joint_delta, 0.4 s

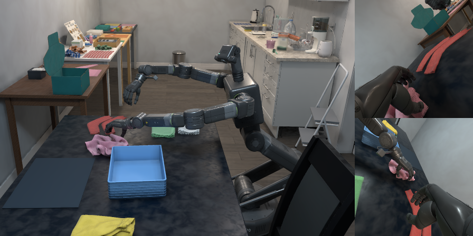R joints 115 19 -91 56 109 -55 -22, 715 -35 912, 12 7 -99, 56 82 12, 29, tips 15 25 124, 21 69 125, 4 69 125, -12 69 122, -28 71 109. L joints 103 34 -102 60 99 -15 -8, 796 186 796, 42 -17 -89, -77 46 -45, 60, tips 15 -9 124, 21 -84 125, 4 -84 125, -13 -85 122, -28 -87 109. Torso joints 133. Base. Camera 481 2012 1632, -2 -93 -37, -100 1 2

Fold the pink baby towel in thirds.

R503501500502500499502500t500500500i500500500m500500500l500499500 L542516428584280531773501t500500500i500501500m500500500r500500500l500500500 T499
